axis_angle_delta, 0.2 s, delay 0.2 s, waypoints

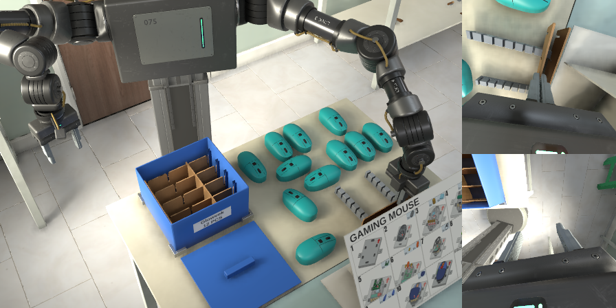R 399 -330 1105, 0 0 -100, 53 -85 0, 68. L 579 558 906, -1 0 -100, 93 36 -1, 2. Base. Camera 1390 -48 2078, -67 11 -73, 18 98 -2

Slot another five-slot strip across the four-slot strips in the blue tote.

right position: 0.0 -0.1 0.0; rotation: -0.11 -0.02 0.99 0.4
left position: 0.0 0.0 7.0; rotation: 0.09 -0.18 -0.98 0.4; gripper: 0.5
base: 0.0 0.0 0.0
